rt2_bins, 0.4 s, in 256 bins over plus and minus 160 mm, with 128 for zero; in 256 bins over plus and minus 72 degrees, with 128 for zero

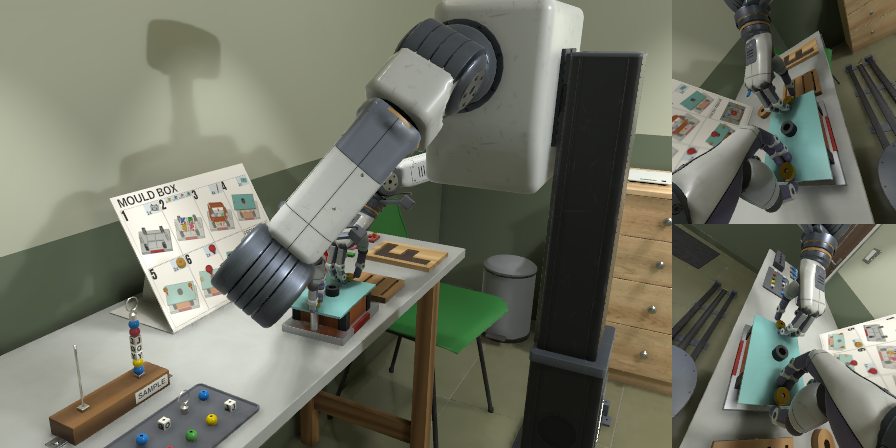R 368 -110 77, 0 -1 -100, 35 94 -1, 29, tips 15 25 124, 23 69 125, 6 69 125, -10 41 64, -22 39 58. L 363 48 77, -1 1 -100, -44 90 1, 28, tips 15 -25 124, 23 -69 126, 6 -68 125, -10 -41 63, -22 -40 56. Base. Camera -198 970 574, 46 -83 -30, -87 -49 1

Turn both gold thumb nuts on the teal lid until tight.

0 129 128 128 128 128 204 178 128 128 128 128 128 128 128 128 128 128 127 129 128 128 128 128 127 128 128 128 204 180 128 128 128 128 128 128 128 128 128 128 128 130 128 128 129 128 128 128
